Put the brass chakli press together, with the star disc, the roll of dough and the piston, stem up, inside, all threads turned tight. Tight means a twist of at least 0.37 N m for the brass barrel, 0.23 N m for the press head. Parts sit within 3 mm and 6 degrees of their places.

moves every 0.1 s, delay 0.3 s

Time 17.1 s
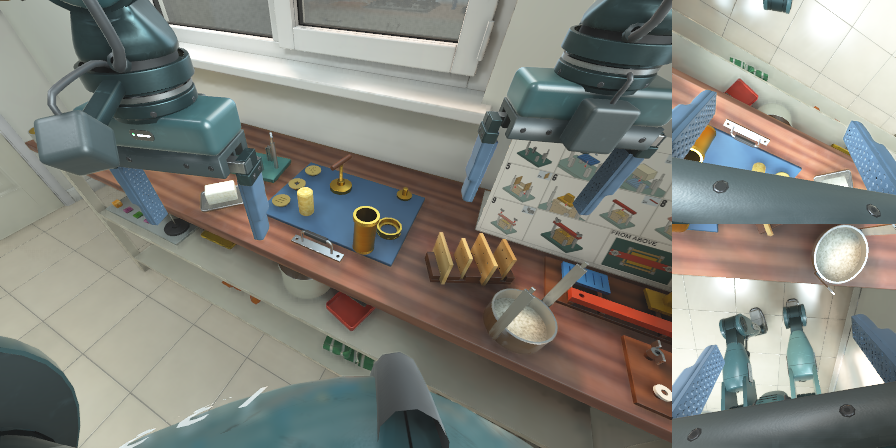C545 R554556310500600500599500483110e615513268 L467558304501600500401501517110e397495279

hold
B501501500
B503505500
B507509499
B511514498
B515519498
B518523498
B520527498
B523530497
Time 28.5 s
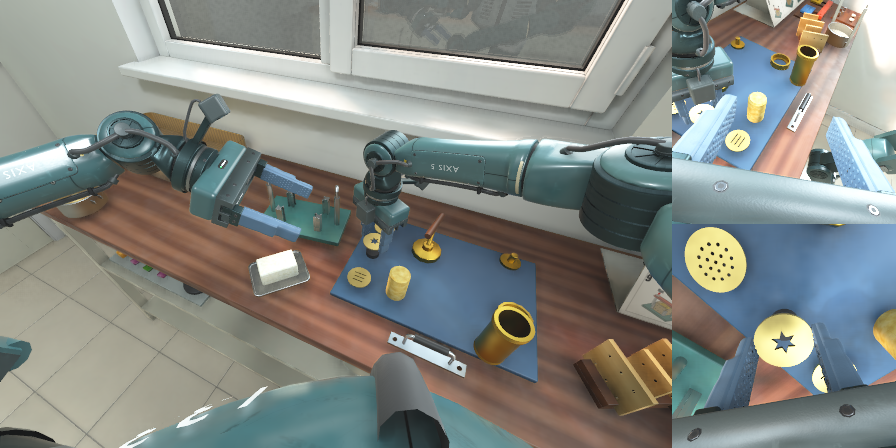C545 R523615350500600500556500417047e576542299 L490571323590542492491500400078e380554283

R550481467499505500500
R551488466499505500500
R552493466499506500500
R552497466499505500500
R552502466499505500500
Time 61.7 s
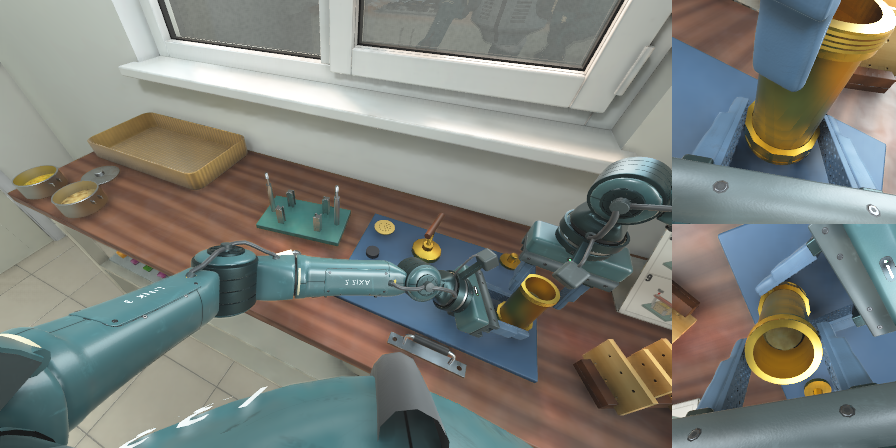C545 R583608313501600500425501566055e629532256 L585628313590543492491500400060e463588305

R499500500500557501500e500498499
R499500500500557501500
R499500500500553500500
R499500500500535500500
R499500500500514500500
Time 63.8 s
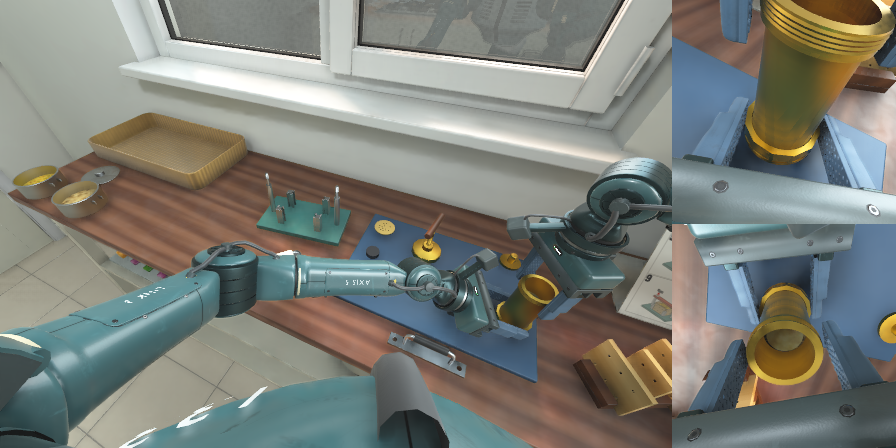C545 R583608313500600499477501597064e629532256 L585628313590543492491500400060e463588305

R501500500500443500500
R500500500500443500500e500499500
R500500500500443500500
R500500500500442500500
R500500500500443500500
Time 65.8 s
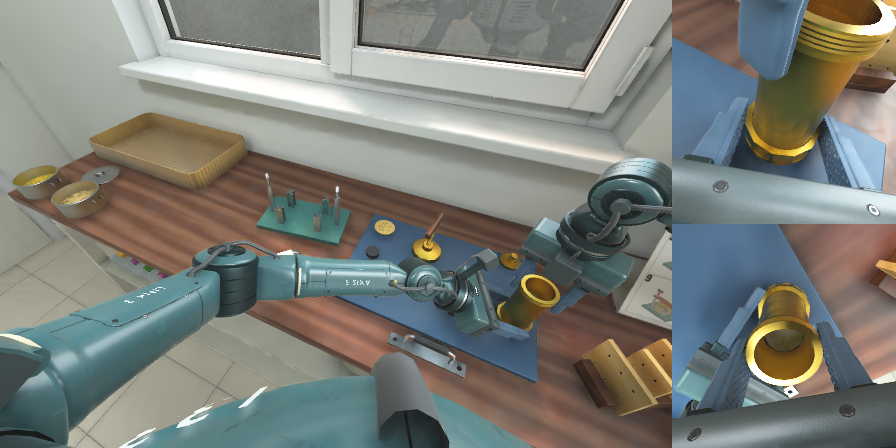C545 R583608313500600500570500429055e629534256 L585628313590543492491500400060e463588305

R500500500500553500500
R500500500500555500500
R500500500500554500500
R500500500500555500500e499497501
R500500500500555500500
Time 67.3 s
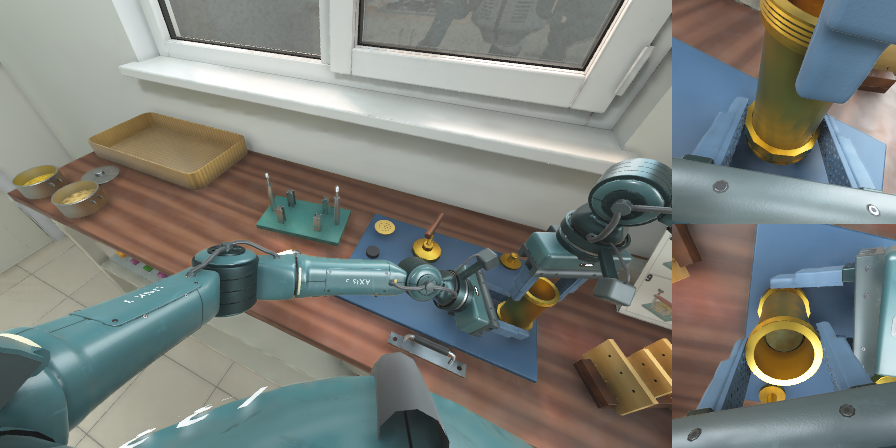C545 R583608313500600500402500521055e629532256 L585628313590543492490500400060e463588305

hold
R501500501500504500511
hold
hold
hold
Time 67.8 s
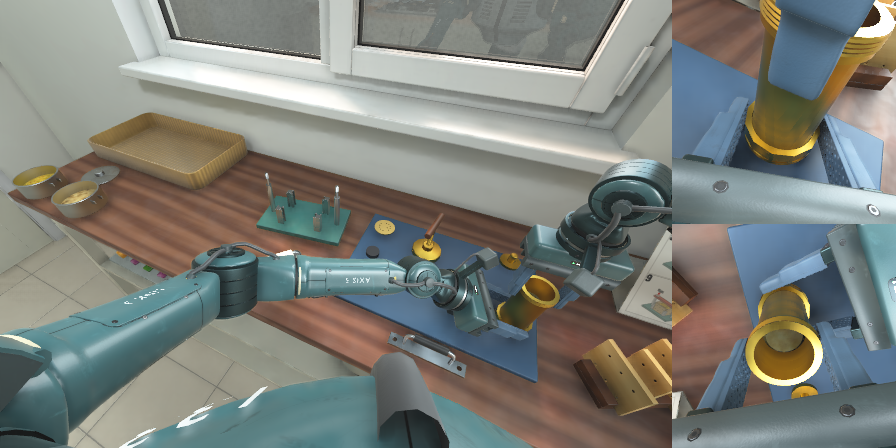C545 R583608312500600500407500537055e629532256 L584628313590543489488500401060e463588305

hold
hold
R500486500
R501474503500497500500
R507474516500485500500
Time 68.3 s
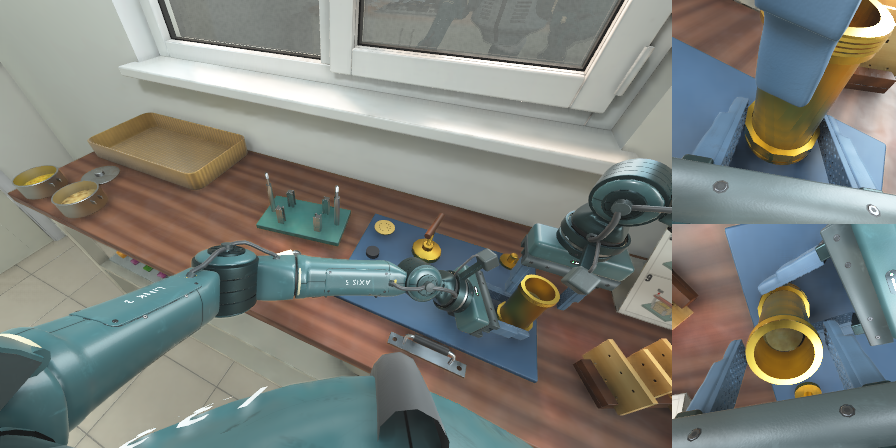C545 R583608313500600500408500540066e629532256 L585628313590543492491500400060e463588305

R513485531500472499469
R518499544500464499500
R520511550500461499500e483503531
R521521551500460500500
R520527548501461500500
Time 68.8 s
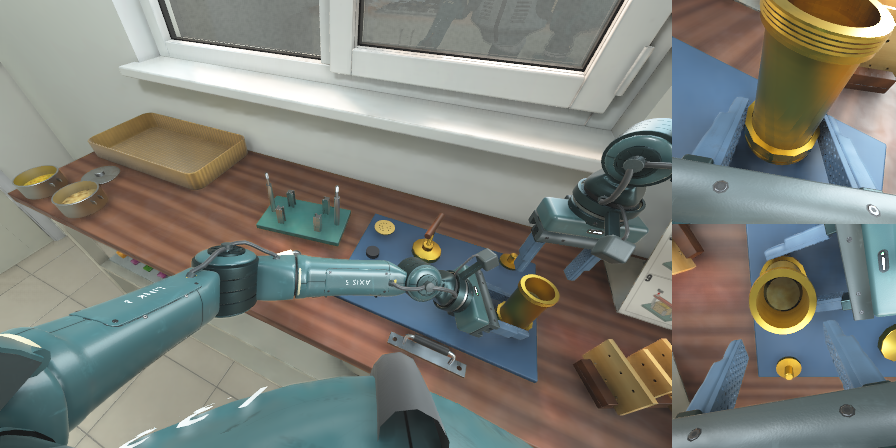C545 R588599324500600500400500508057e626530260 L585628313590543492491500400060e463588305

R516533538501466499500
R511534527501473499500
R506528515501482499500
R503520506501490500500
R501510502
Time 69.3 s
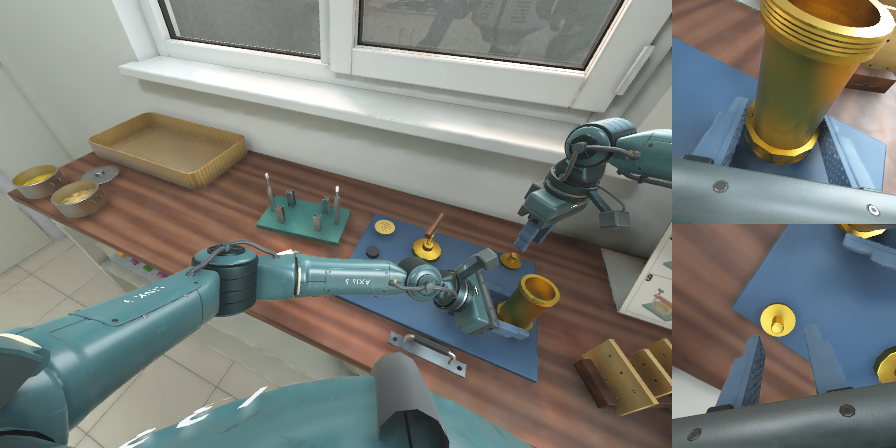C545 R596613345500600500415500448035e617538275 L585628313590543492491500400060e463588305

R500503500500499500500
R500500500
hold
R500501500
R498506499
R497512498
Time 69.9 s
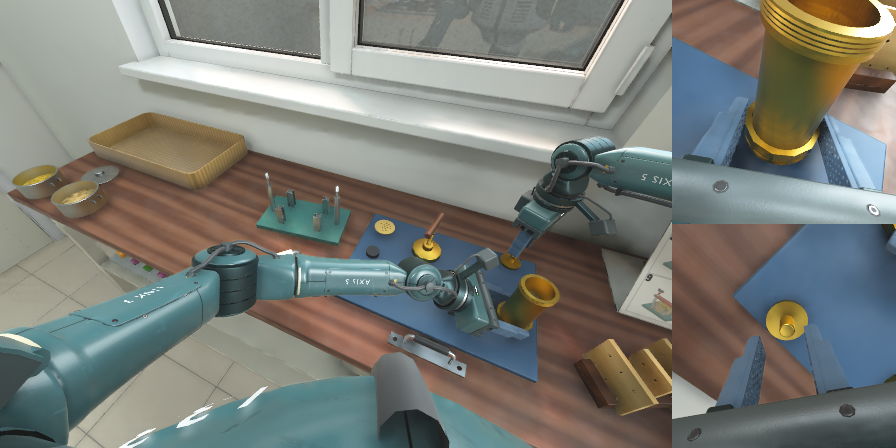C545 R596618347500600500420500440035e616541277 L585628313590543492491500400060e463588305

R498517498500500499500
R500518499
R500512499
hold
R500500500
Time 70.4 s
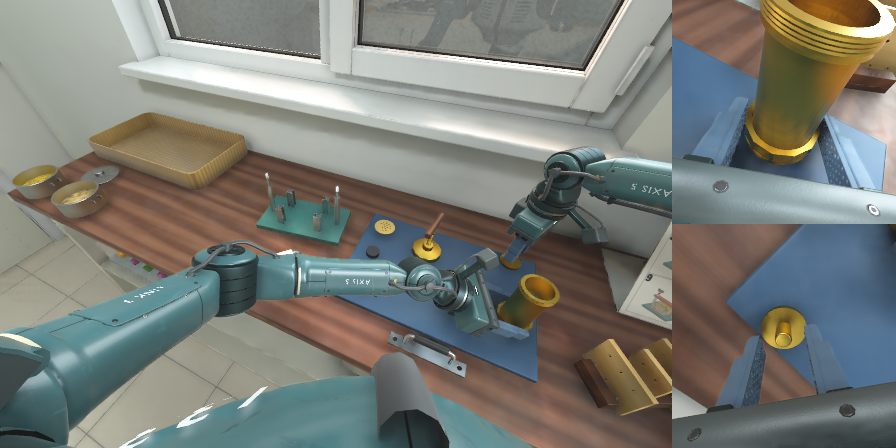C545 R595624346501600500420501440035e615544278 L585628313590543492491500400060e463588306

R501500500500500500473
hold
hold
R500500500
hold
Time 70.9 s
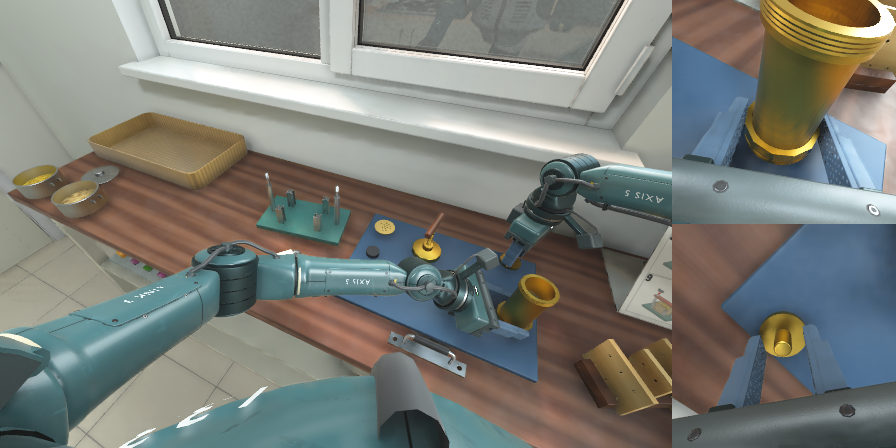C545 R596626346501600500420501440024e615544278 L585628313590543492491500400060e463588305

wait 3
R500497500500500500504
R500493500
R499481499500497500500
R497470495500493500500
R494458487500487501500
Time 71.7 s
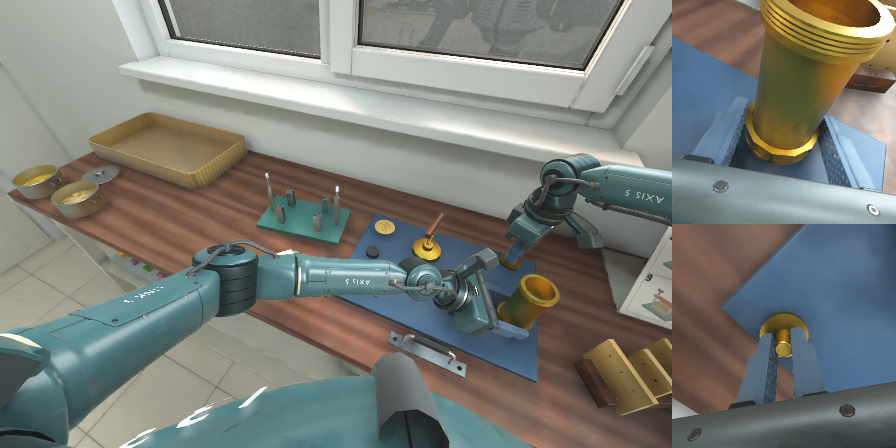C545 R596625346501600500420501440014e615544278 L585628313590543492491500400060e463588305

R490454477500483501500e515474480
R487455468499479501500
R484459461499476500500
R482465456499475501500
R481471454499474501500
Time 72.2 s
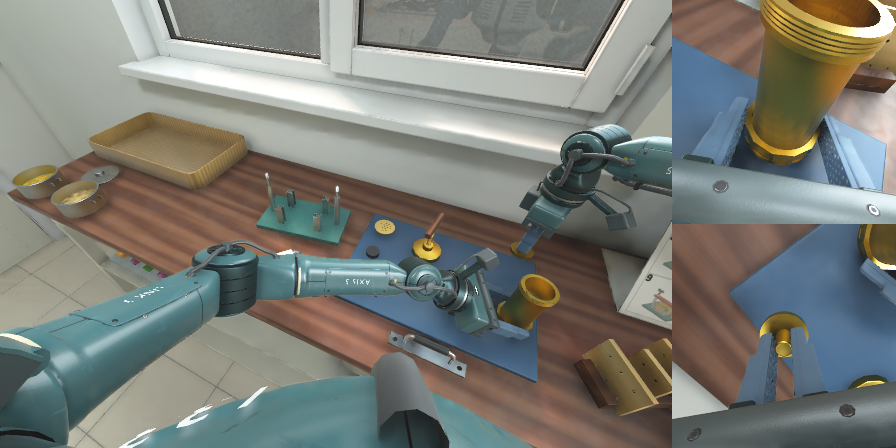C545 R593607339500600501433501426014e621533269 L585628313590543492491500400060e463588305

R483484456499473501500
R485497462499475500500
R490507476499483500500
R496511490500491501500
R499509497
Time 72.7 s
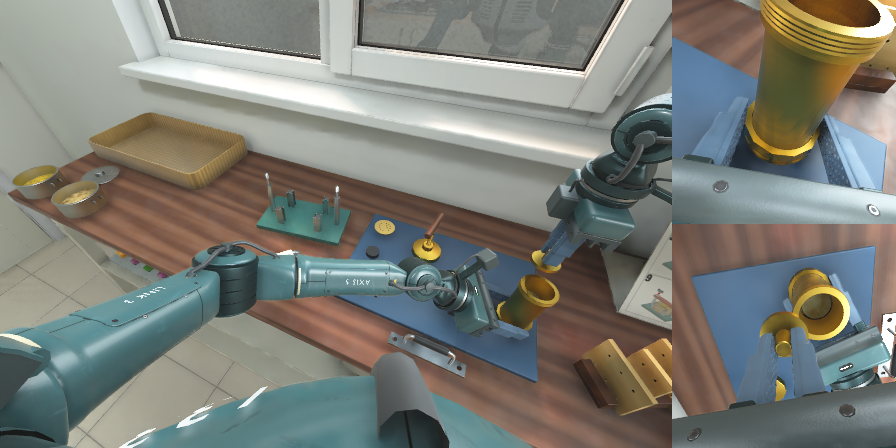C545 R585593317500600500473500404014e629530255 L585628313590543492491500400060e463588305

R500504499500499500500
hold
hold
R500504500
R500510500
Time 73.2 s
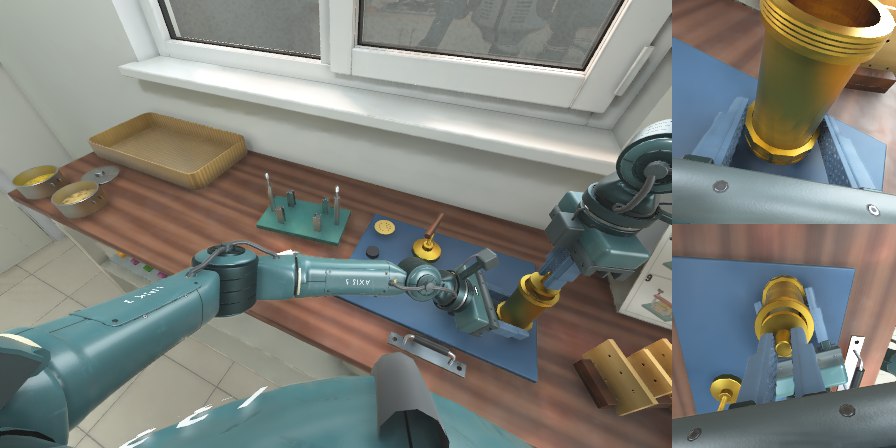C545 R583597313500600500485500401014e630532254 L585628313590543492491500400060e463588305

R499518500e499502503
R499521500
R500518500
R501513500
R500507500
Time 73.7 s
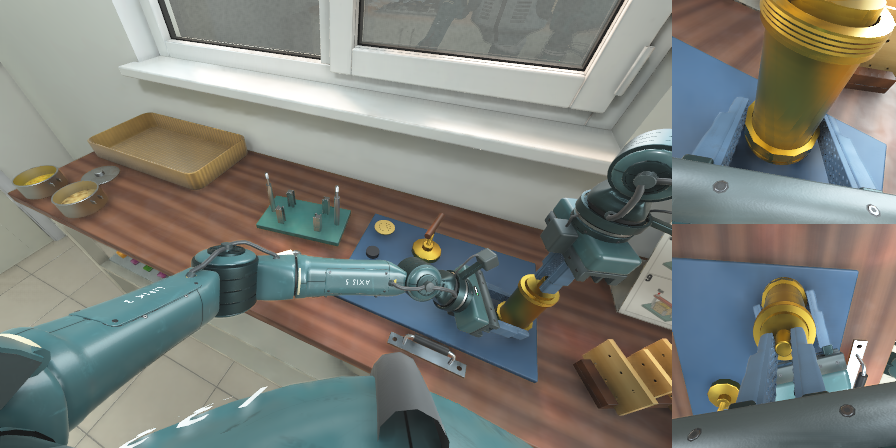C545 R583602313500600500485500401014e630533255 L585628313590543492491500400060e463588306

hold
hold
hold
R500500500499500500510
R500500500499500500504
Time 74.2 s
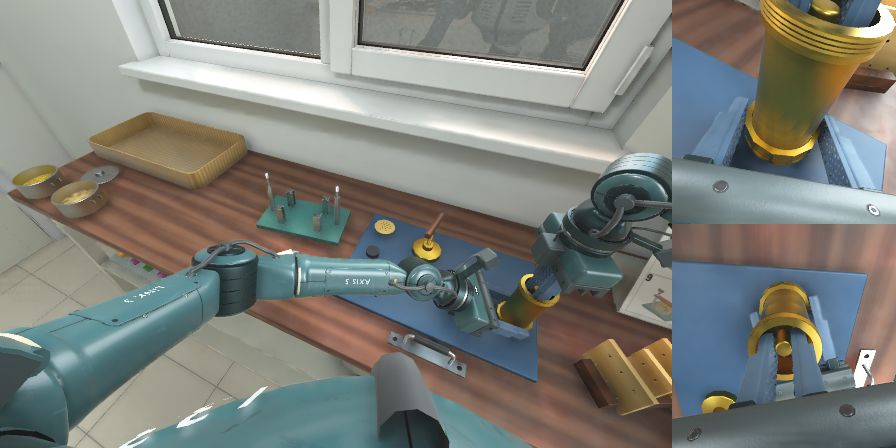C545 R583606313500600500485500401014e629534255 L585628313590543492491500400060e463588306

hold
hold
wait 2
R500487500
R499472501
R497458504501503500500
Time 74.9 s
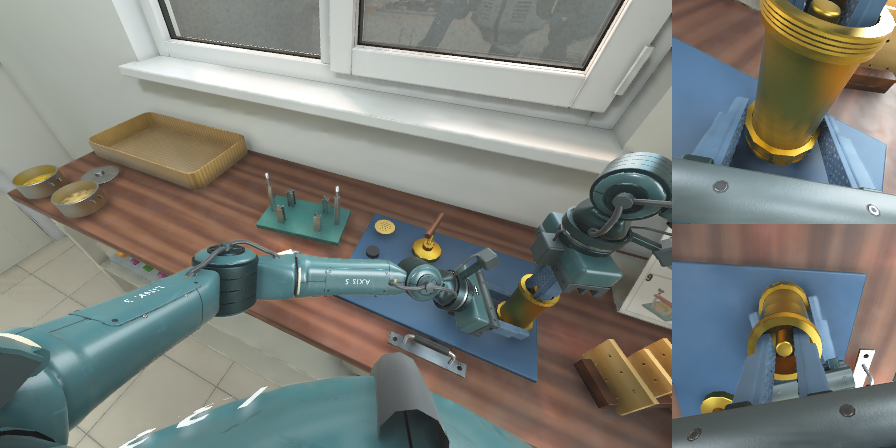C545 R583606313500600499485499401018e629534256 L585628313590543492491500400060e463588306

R493452510500506500500
R484455522500509499500e485477521
R475465534500511499540e476477534
R469479542500512500540e469483542
R467492546500513500540
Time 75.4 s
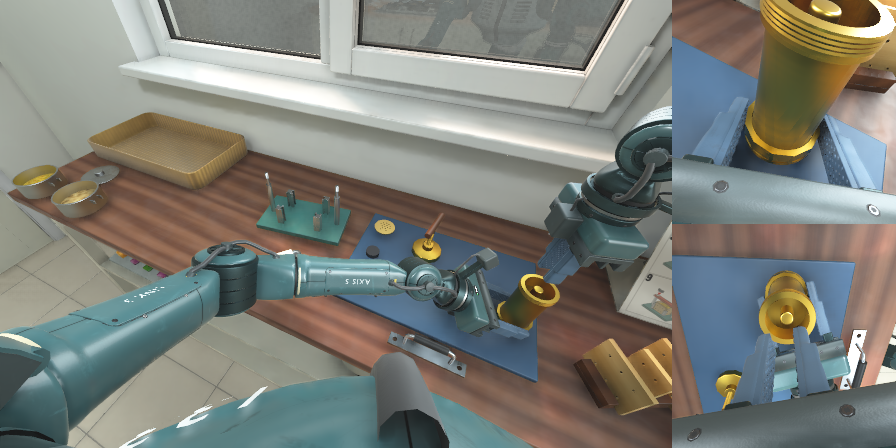C545 R581589316500600500480500402018e627527258 L585628313590543492491500400060e463588306

R465503547500513500540
R465511547501512500540
R468521544501512500540
R472529540501512500534
R479537530501510499500
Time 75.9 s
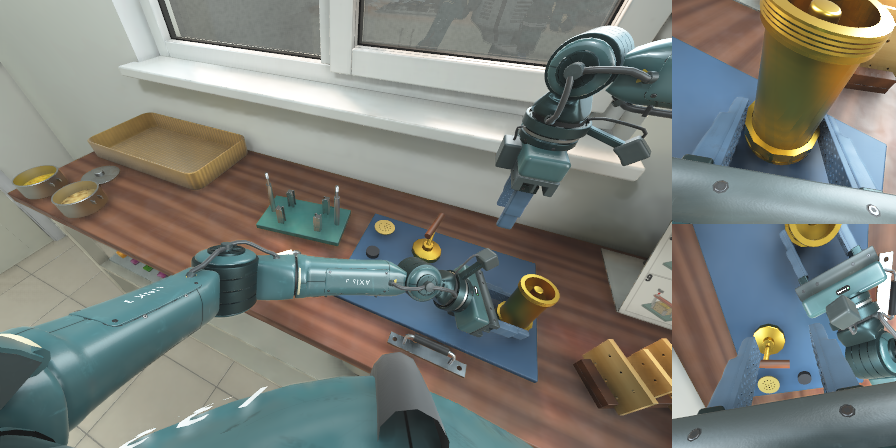C545 R564582338500600499459499409052e608523280 L585628313590543492491500400060e463588305

R487540519501507499500
R495533509501504500500
R499522503
R500510501501501500500
hold
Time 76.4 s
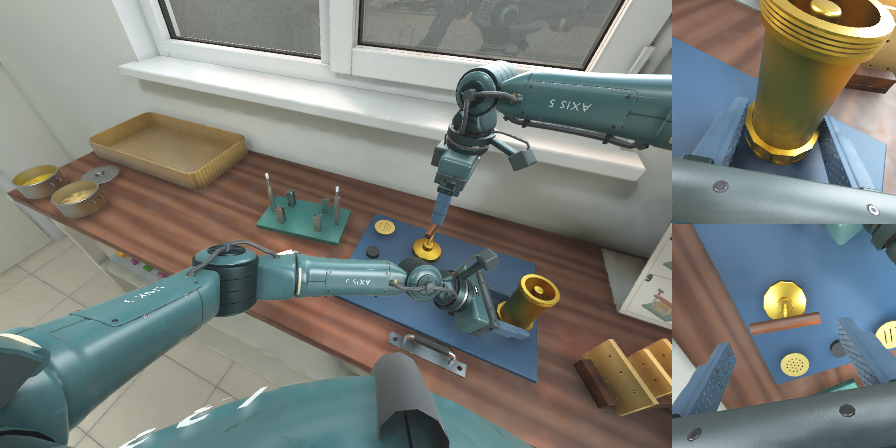C545 R552599353501600499444500417091e594532292 L585628313590543492491500400060e463588305

hold
hold
R498505499
R497512498500500501500
R497518498
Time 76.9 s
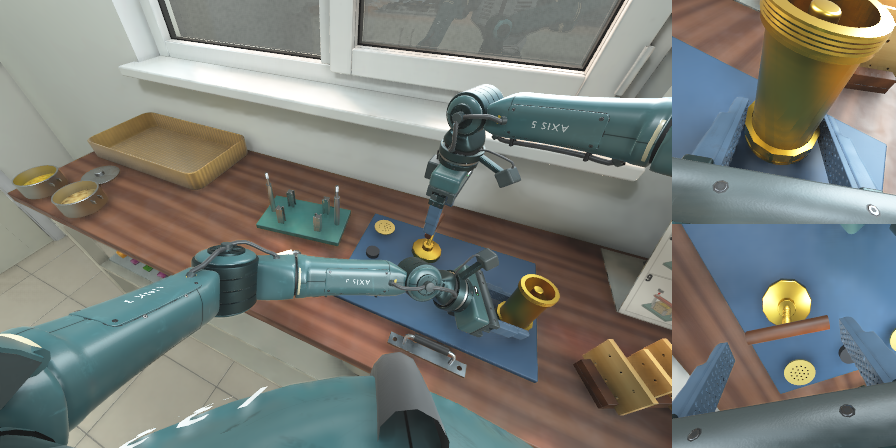C545 R552602354501600500442500418091e594533292 L585628313590543492491500400060e463588305

R500519499
R500516499
R500511500
R500506500
hold
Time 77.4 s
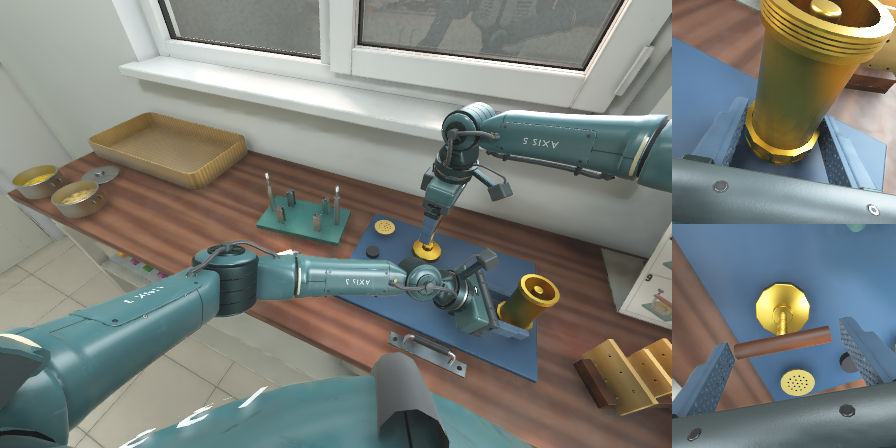C545 R551610353500600500442500418091e594537293 L585628313590543492491500400060e463588305

hold
R500499500500500500478
hold
R500500500
hold
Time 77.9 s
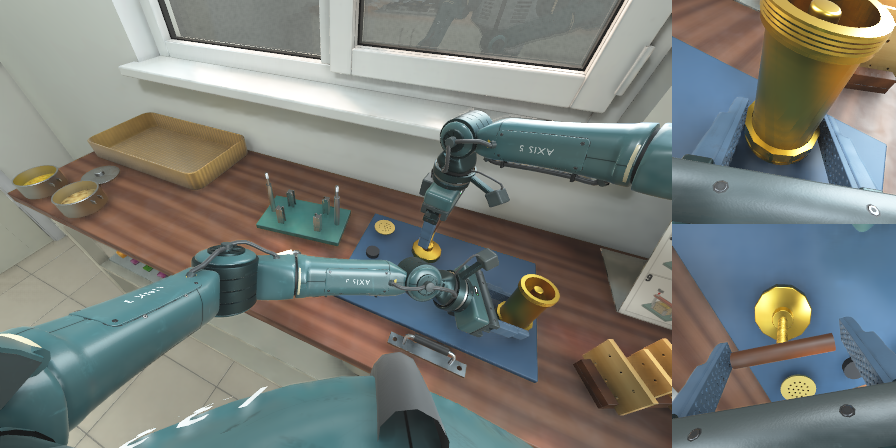C545 R551612353500600500442500418086e593538293 L585628313590543492491500400060e463588305

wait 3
R500498500
R500493500e500493499
R500478500500499500500
R501461499501497500500
R503445496501496500500
R507438492500495500500
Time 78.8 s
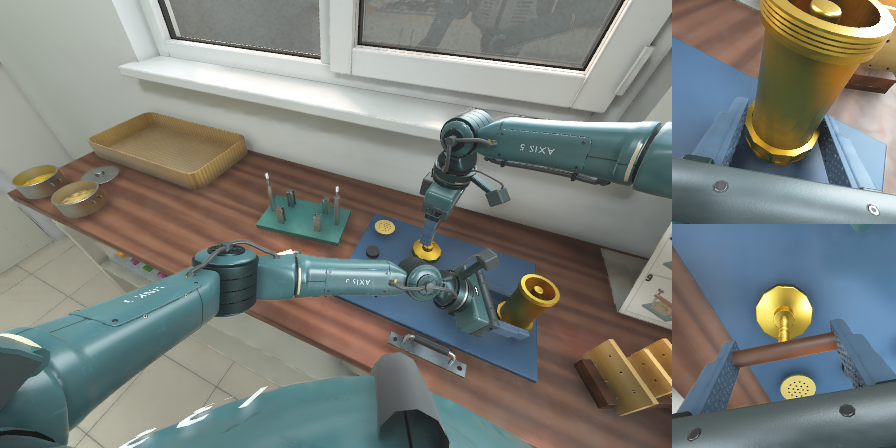C545 R551610353500600500442500418077e593536293 L585628313590543492491500400060e463587305

R511435485500493500500
R516440478500492500500
R523446471500491500500
R529454464499489500500e531479467
R534464456499488500500e536485460
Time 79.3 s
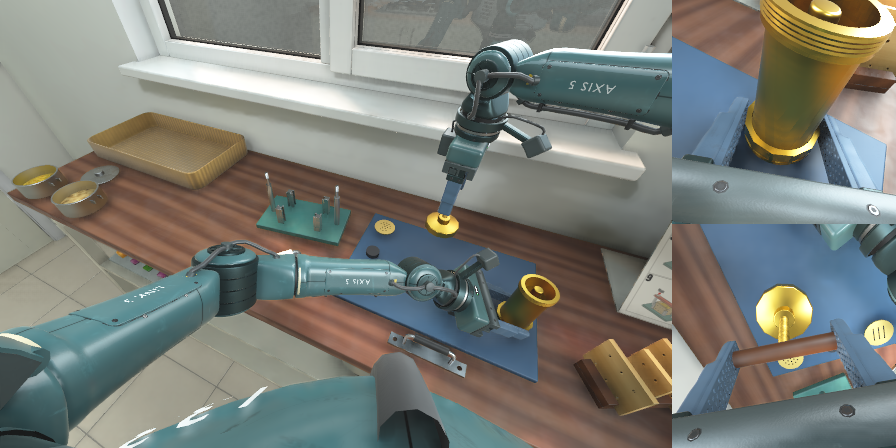C545 R555582348500600500451500413077e601521285 L585628313590543492491500400060e463588305

R536474452500488500500e539494455
R538488449500487501500e540504452
R538501451499487501500e537512452
R530522461499488500500e529519461
R521536473499490499500e520521473
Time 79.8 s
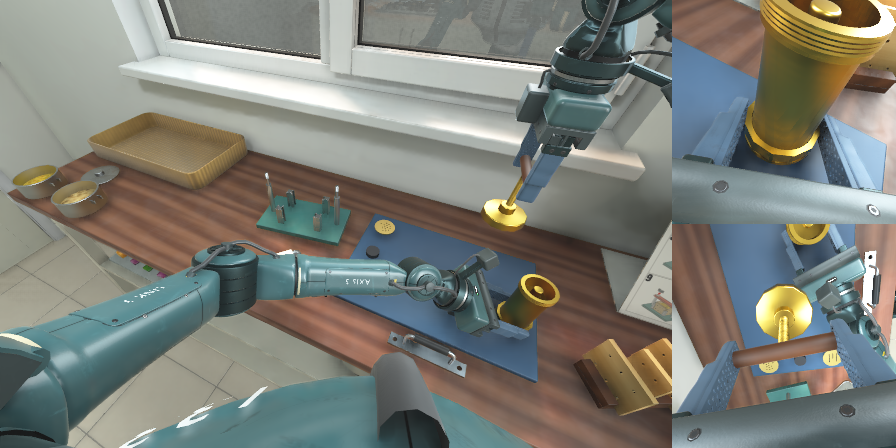C545 R571563328500600501469501405077e619516265 L585628313590543492491500400060e463588305

R510535486499494500500e511517487
R504523494e505510495
R500511499500499500500e502504499
Re500500500
hold
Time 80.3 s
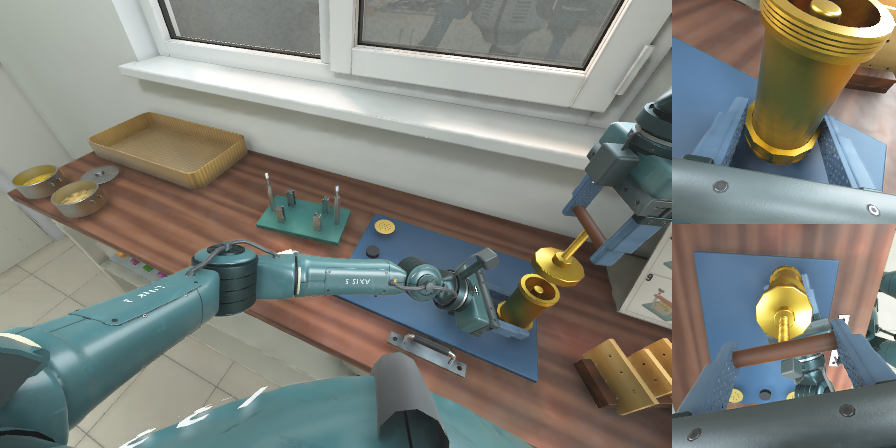C545 R583575313500600500485500401077e629525252 L585628313590543492491500400060e463588305

hold
R500504499
R500511499
R500515499
R500513499
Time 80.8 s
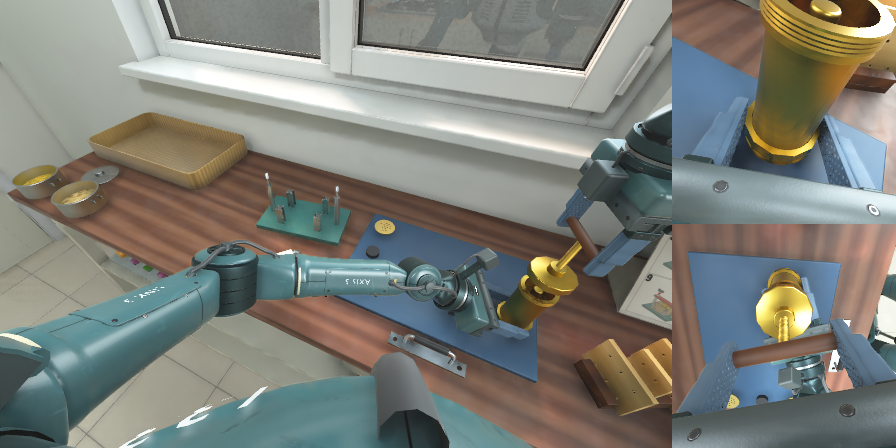C545 R583577313500600500486500401077e629525252 L585628313590543492491500400060e463588305

R499507499
hold
hold
hold
hold
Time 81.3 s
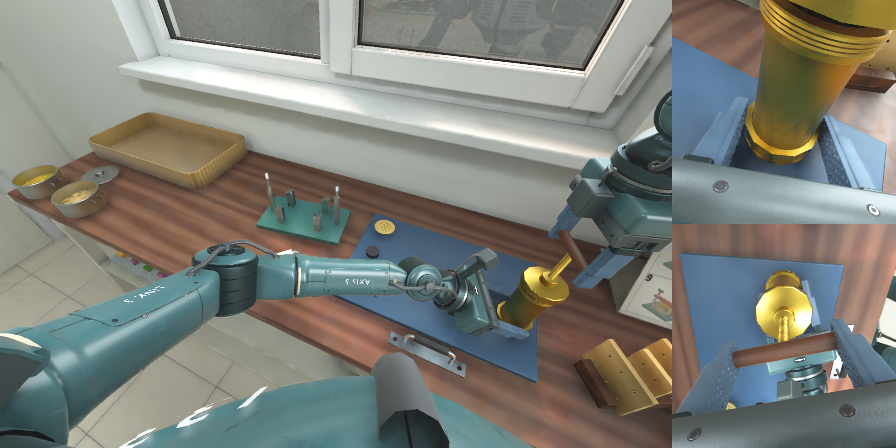C545 R583583312500600500486500401077e629527252 L585628313590543492491500400060e463588305

R501498501
hold
R500498501
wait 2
R500499500
hold
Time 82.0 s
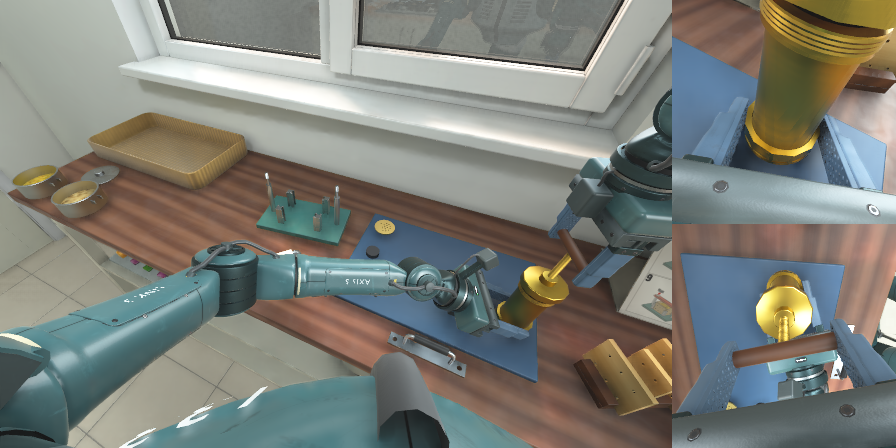C545 R583583313500600500486500401077e629527253 L585628313590543492491500400060e463588305

hold
R500501500
R500503500
R500505499
R500505499
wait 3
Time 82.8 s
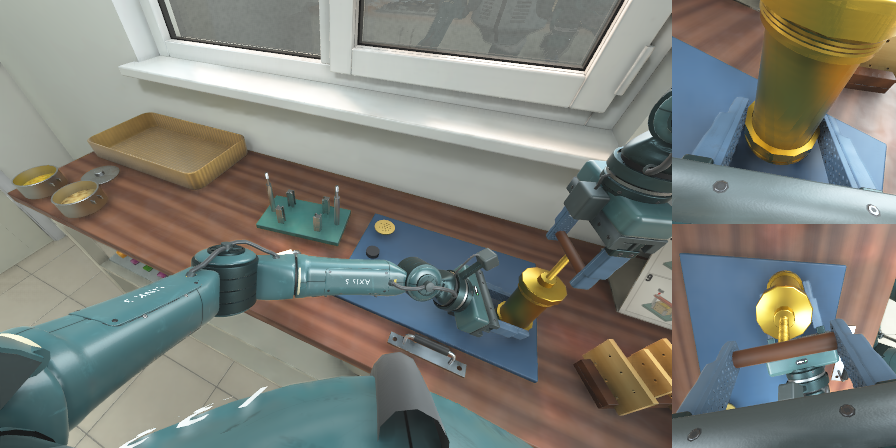C545 R583585313500600500486500401077e630528253 L585628313590543492491500400060e463588305

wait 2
R500500500
R500496500
R500488500
R500480500
R500481500
R499487500
R500493500
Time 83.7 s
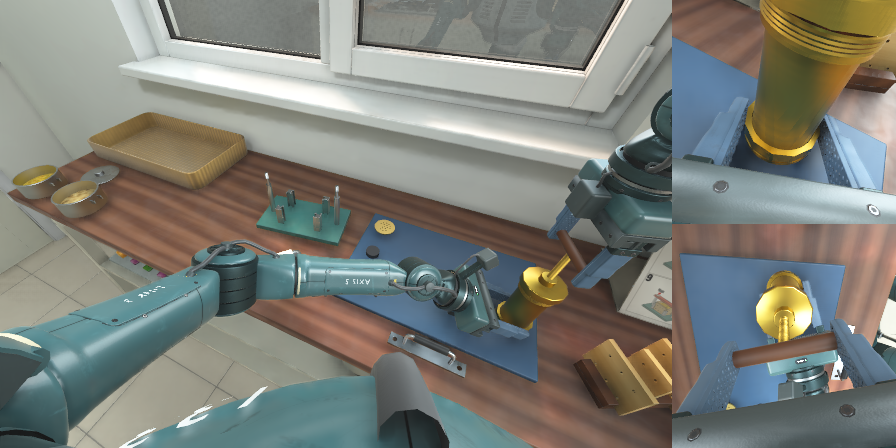C545 R583582313500600500486500401077e629527253 L585628313590543492491500400060e463587306

hold
hold
hold
R499504499
R499510499
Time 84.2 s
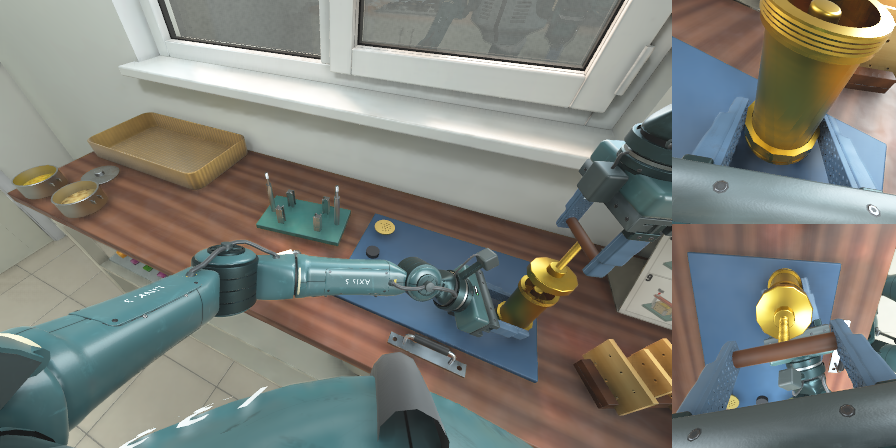C545 R583578313500600500486500401077e629526252 L585628313590543492491500400060e463588305

R499514499
R500512499
R499507499
hold
hold
R500499500
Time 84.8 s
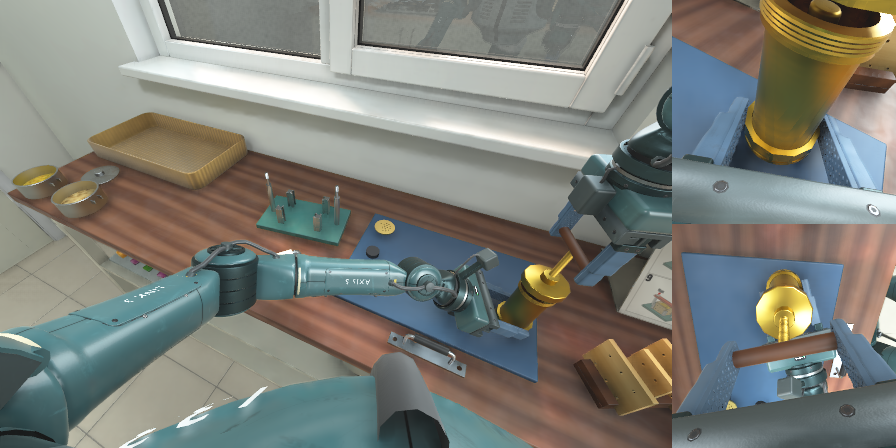C545 R583583313500600500486500401077e630528253 L585628313590543492491500400060e463588305

hold
hold
hold
R501499500
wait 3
R500500500
R500502500
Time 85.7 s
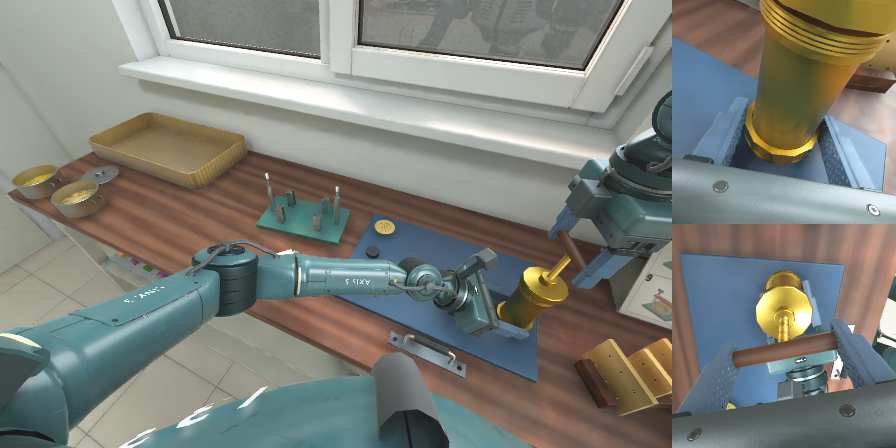C545 R583584313500600500486500401077e630528253 L585628313590543492491500400060e463588305

R500504500
R500504499
hold
Re499496500
hold
hold
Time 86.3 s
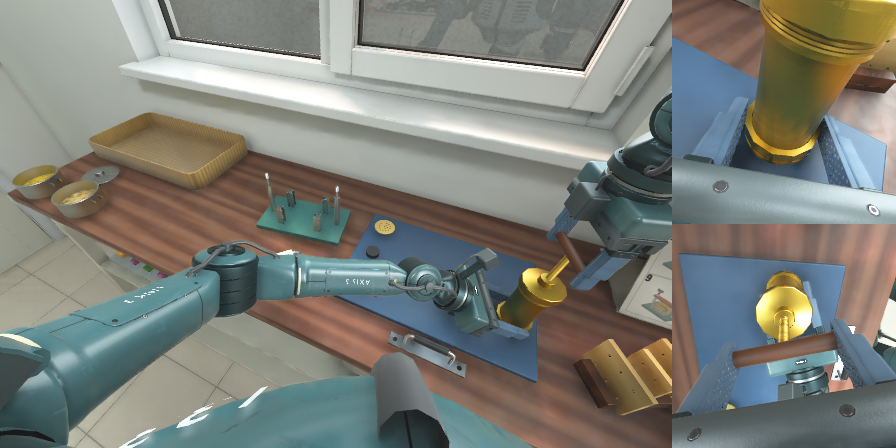C545 R584585313500600500486500401077e630529253 L585628313590543492491500400060e463588306

hold
R500500500
R500495500
R499487500
R499480500
R500481500
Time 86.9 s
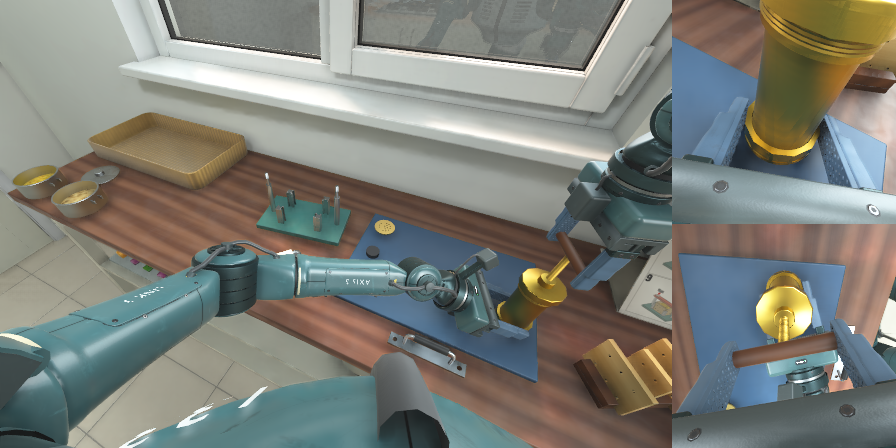C545 R583584313500600500486500401077e629527252 L585628313590543492491500400060e463587305

R500486500
hold
R500497500
hold
hold
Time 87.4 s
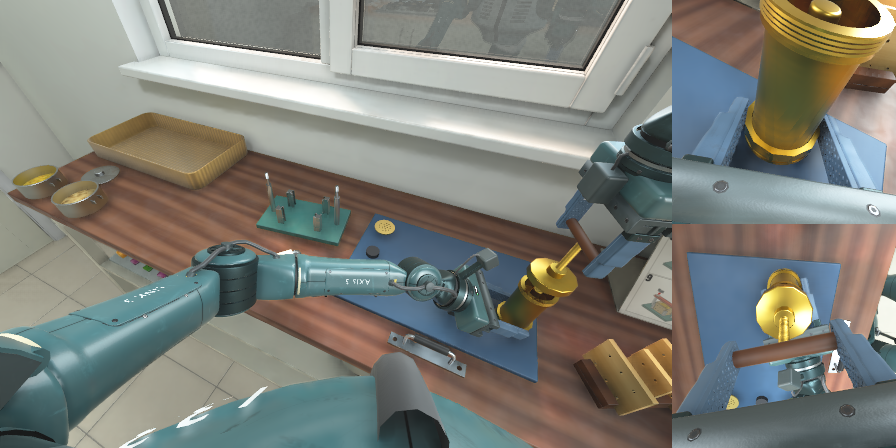C545 R583577313500600500486500401077e629525252 L585628313590543492491500400060e463588305

R499505500
R499511500
R500514499
R500512499
R499507499
R499502500
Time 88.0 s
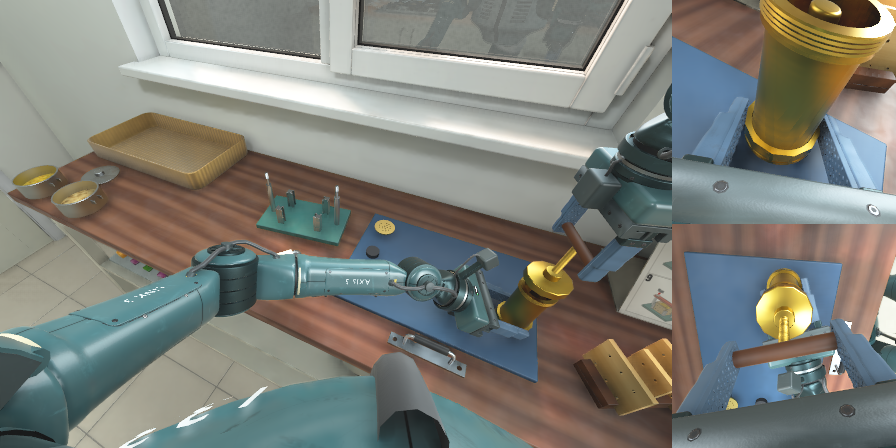C545 R583581313500600500486500401077e629527252 L585628313590543492491500400060e463587305

hold
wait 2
R501498500
R501497501
hold
hold
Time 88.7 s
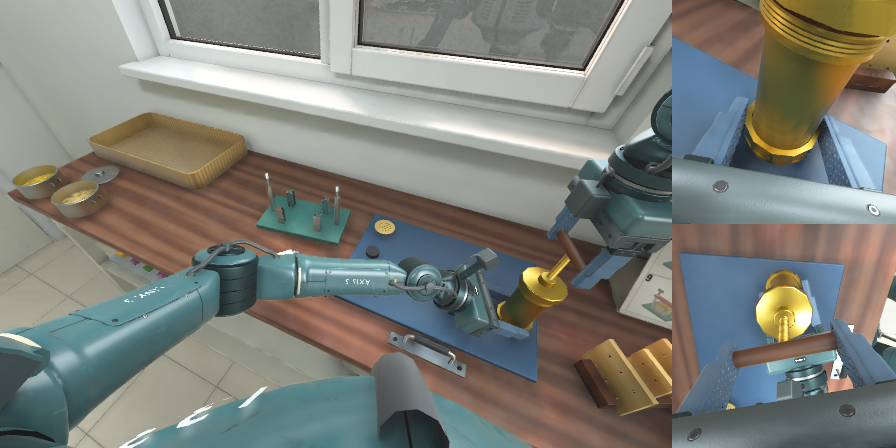C545 R583584313500600500486500401077e629527253 L585628313590543492491500400060e463588305

hold
R500499499
R500500499
hold
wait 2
R499501500
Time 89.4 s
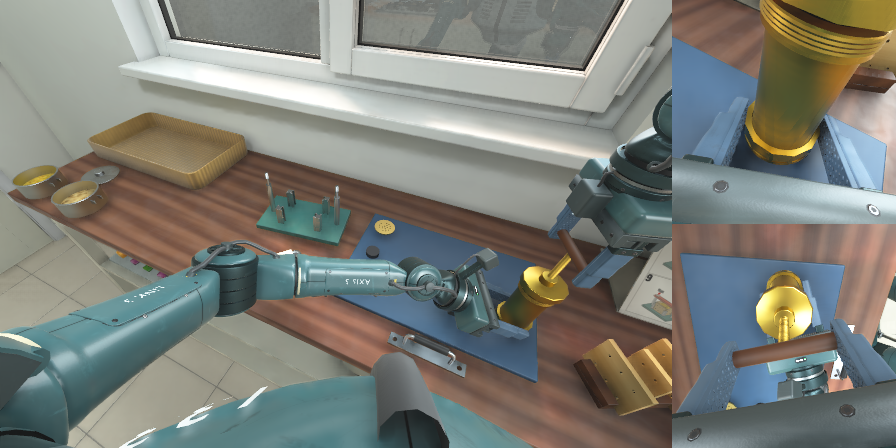C545 R583584313500600500486500401077e630528253 L585628313590543492491500400060e463588305

R499503500
R500504499
R500504499
R500502500
hold
hold
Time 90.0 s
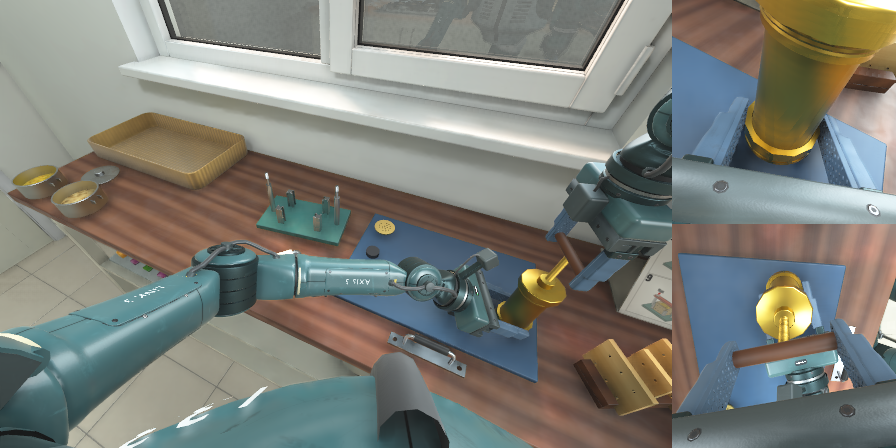C545 R583585313500600500486500401077e630528253 L585628313590543492491500400060e463587306

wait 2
R500500500500525500500
R500500500500550500500e499496500
R500500500499562500500
R500500500499563500500
R500500500500563500500e500496499
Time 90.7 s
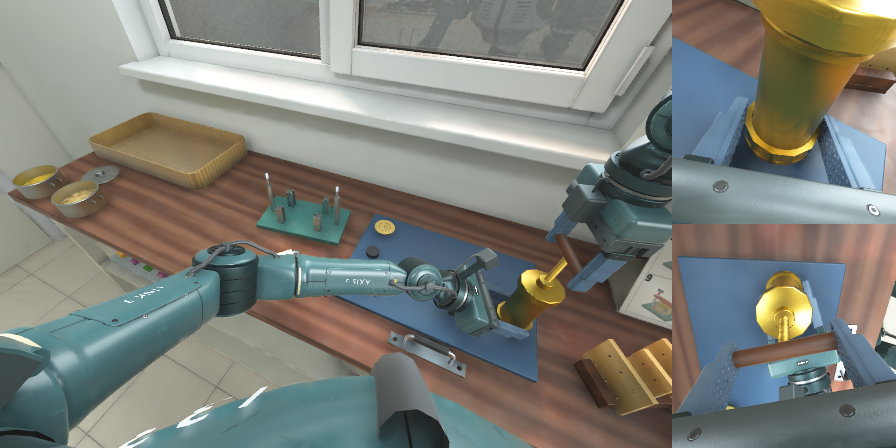C545 R583585313501600500464501407077e630528253 L585628313590543492491500400060e463588306

R500500500500562500500
R500500500500562501500
R501500500500563501500e499496499
R500500500500563501500
R500500500500563500500
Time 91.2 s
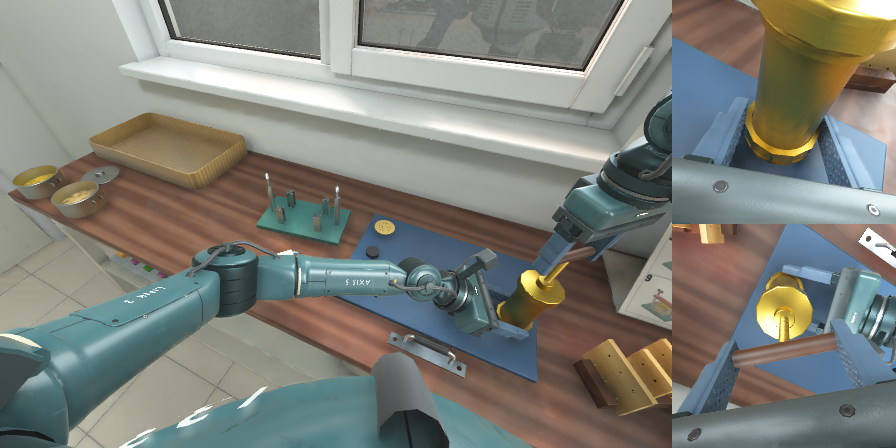C545 R583586313501600500400501492077e629526253 L585629313590543492491500400060e463588305

R500500500500563500500e499496499
R500500500500562501500
R500500500500562500500
R500500500500558500500e499496500
R500500500500538500500
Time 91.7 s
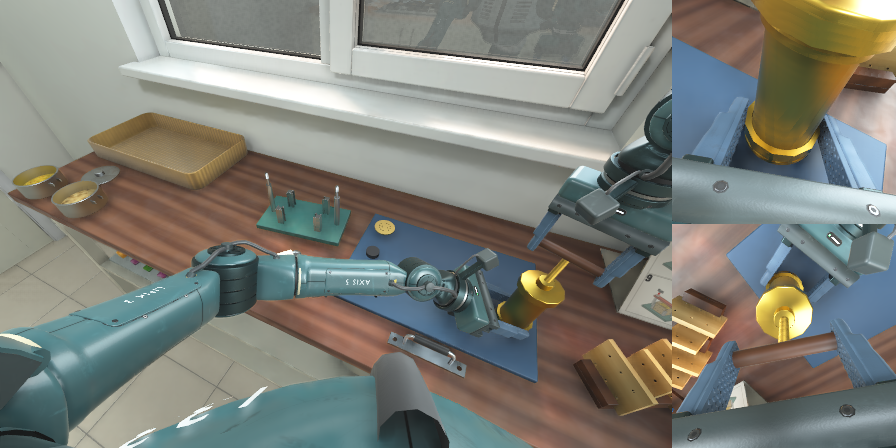C545 R583586313500600500450500586077e629524252 L585628313590543492491500400060e463587306

R500500500500515500500
hold
hold
R500501500500500500512
hold
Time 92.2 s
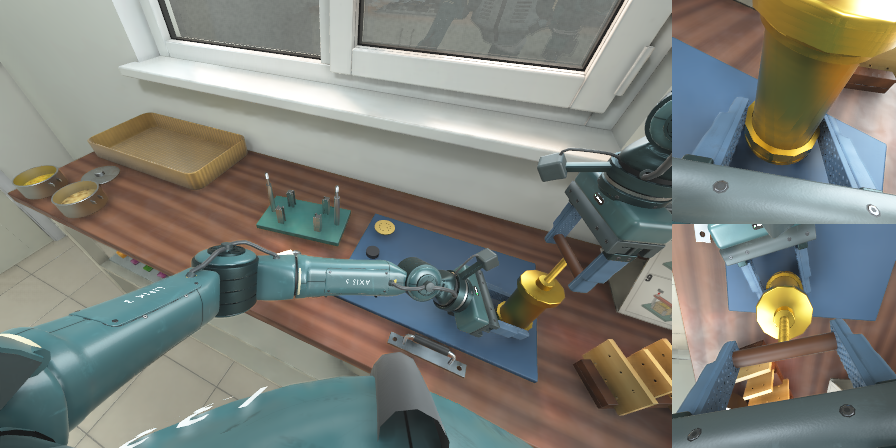C545 R583586313500600500514500599077e628523252 L585628313590543492491500400060e463588305

hold
hold
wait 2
R494500501
R488500502501500501500
R486500498
